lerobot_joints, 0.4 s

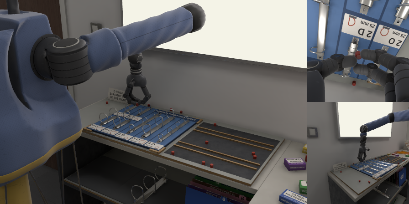R joints 100 19 -113 101 -67 2 68, 752 3 864, 6 2 -100, -22 97 0, 0, tips 0 -13 159, 15 14 162, -15 2 157. Torso joints 685. Base. Camera -735 -1113 1599, 77 52 -36, 56 -83 -1
{"j1.pos": 100.5, "j2.pos": 19.0, "j3.pos": -113.4, "j4.pos": 101.1, "j5.pos": -67.0, "j6.pos": 2.2, "j7.pos": 68.3, "grip.pos": 0, "thumb_x.pos": 0.0, "thumb_y.pos": -13.4, "thumb_z.pos": 159.2, "index_x.pos": 15.2, "index_y.pos": 13.8, "index_z.pos": 162.4, "middle_x.pos": -15.2, "middle_y.pos": 1.8, "middle_z.pos": 156.9, "t1.pos": 684.7, "forward.pos": 0.0, "left.pos": 0.0, "turn_left.pos": 0.0}

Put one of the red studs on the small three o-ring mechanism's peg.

{"j1.pos": 99.5, "j2.pos": 23.0, "j3.pos": -112.9, "j4.pos": 97.6, "j5.pos": -69.2, "j6.pos": 1.8, "j7.pos": 77.5, "grip.pos": 0, "thumb_x.pos": 0.0, "thumb_y.pos": -5.8, "thumb_z.pos": 154.0, "index_x.pos": 15.2, "index_y.pos": 0.0, "index_z.pos": 154.2, "middle_x.pos": -15.2, "middle_y.pos": 1.4, "middle_z.pos": 156.5, "t1.pos": 684.4, "forward.pos": 0.0, "left.pos": 0.0, "turn_left.pos": 0.0}
